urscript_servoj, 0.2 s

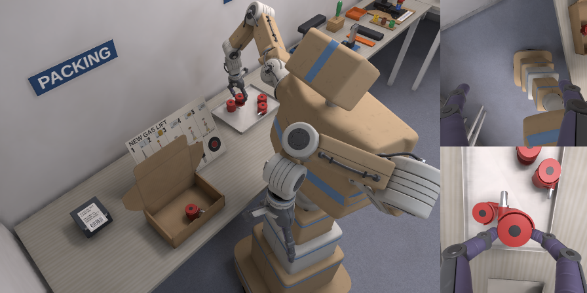R joints 42 117 -101 105 -40 2 -33, -4 -644 138, -15 -7 -99, -37 93 0, 42, tips 0 -28 145, 0 30 146. L joints 152 25 -118 101 -84 53 -115, 334 237 495, 0 0 -100, 0 -100 0, 126, tips 0 75 146, 0 -74 147. Torso joints 564. Base. Camera 602 569 1276, -25 -62 -74, -91 41 -4
servoj([0.7332, 2.0408, -1.7633, 1.8314, -0.6896, 0.0327, -0.5733]) # right
rq_move(171) # right
set_thumb([0.000, -0.028, 0.145]) # right
set_index([0.000, 0.030, 0.146]) # right
servoj([2.6484, 0.4292, -2.0671, 1.7646, -1.4647, 0.9250, -2.0079]) # left
rq_move(0) # left
set_thumb([0.000, 0.075, 0.146]) # left
set_index([0.000, -0.074, 0.147]) # left
set_torso([0.564])
set_base([0.000, 0.000, 0.0000])

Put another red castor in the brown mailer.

servoj([0.7250, 1.9873, -1.7426, 2.0014, -0.7011, -0.1226, -0.4805]) # right
rq_move(201) # right
set_thumb([0.000, -0.006, 0.138]) # right
set_index([0.000, -0.003, 0.134]) # right
servoj([2.6482, 0.4304, -2.0669, 1.7651, -1.4643, 0.9247, -2.0077]) # left
